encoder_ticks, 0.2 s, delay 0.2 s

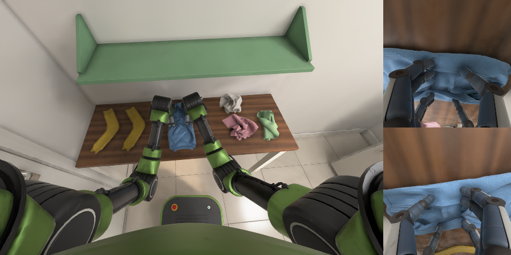R joints -26 21 93 -11 -75 -156, 599 22 827, -1 9 -100, -100 -5 0, 47, tips 0 -33 145, 12 32 147, -12 32 146. L joints -12 13 104 -8 -78 -161, 588 119 826, 1 -9 -100, 99 12 0, 47, tips 0 33 146, 12 -32 147, -12 -32 147. Torso joints 540. Base. Camera 102 1 1531, 52 0 -85, 0 -100 0
1751,2286,3108,1920,1192,273,47,0,-33,145,12,32,147,-12,32,146,1914,2197,3236,1956,1160,219,47,0,33,146,12,-32,147,-12,-32,147,540,0,0,2048

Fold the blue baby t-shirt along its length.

1755,2289,3122,1937,1181,276,47,0,-33,145,12,32,147,-12,32,146,1918,2201,3251,1974,1149,224,47,0,33,146,12,-32,147,-12,-32,147,540,0,0,2048
